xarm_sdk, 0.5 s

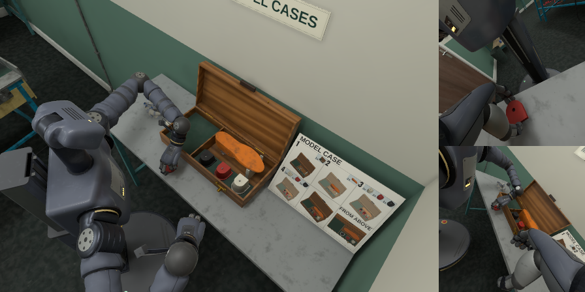R 310 -280 270, 0 0 -100, 34 94 0, 76, tips 15 1 125, 21 92 126, 4 93 126, -12 93 122, -27 92 108. L 310 149 31, 0 0 -100, 76 65 0, 48, tips 15 -17 124, 23 -81 126, 7 -80 125, -10 -40 63, -21 -39 57. Base. Camera 321 -561 1122, 18 56 -81, 95 -30 0
right.set_servo_cartesian([310.1, -279.6, 270.4, 179.9, -0.2, 160.1])
right.set_gripper_position(675)
right.move_thumb(15.2, 1.3, 124.6)
right.move_index(20.9, 92.4, 125.5)
right.move_middle(4.4, 92.6, 125.6)
right.move_ring(-12.4, 93.4, 121.9)
right.move_little(-27.1, 92.3, 108.1)
left.set_servo_cartesian([310.2, 149.1, 31.2, 180.0, 0.1, 130.7])
left.set_gripper_position(426)
left.move_thumb(15.5, -17.5, 124.2)
left.move_index(23.2, -80.7, 125.6)
left.move_middle(6.5, -80.4, 124.6)
left.move_ring(-9.5, -39.9, 62.8)
left.move_little(-20.8, -38.8, 56.9)
base.move(0.0, 0.0, 0.0)

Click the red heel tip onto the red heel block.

right.set_servo_cartesian([309.6, -279.8, 270.8, 179.9, -0.2, 160.1])
right.move_thumb(15.4, 0.9, 124.9)
right.move_index(21.0, 92.3, 125.5)
right.move_middle(4.4, 92.4, 125.6)
right.move_ring(-12.5, 93.2, 121.9)
right.move_little(-27.5, 94.0, 108.2)
left.set_servo_cartesian([356.1, 125.0, 115.7, 180.2, -0.1, 128.0])
left.set_gripper_position(440)
left.move_thumb(14.5, -13.5, 124.2)
left.move_index(23.3, -78.4, 125.5)
left.move_middle(6.6, -78.1, 125.6)
left.move_ring(-10.0, -41.0, 62.2)
left.move_little(-20.9, -39.6, 56.2)
base.move(0.1, 0.0, 0.0)
